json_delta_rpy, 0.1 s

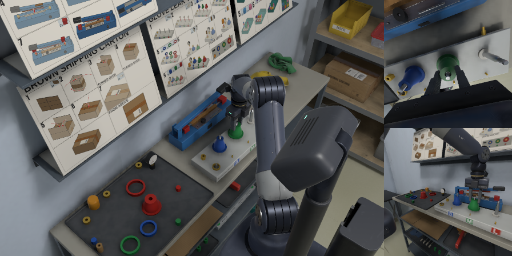R 456 -366 943, 0 0 -100, -5 -100 0, 36. Base. Camera -157 665 2114, 45 -54 -71, -77 -64 0

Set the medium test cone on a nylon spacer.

{"arm": {"position": {"x": -0.7, "y": -0.3, "z": 0.1}, "grip": 0.44}}
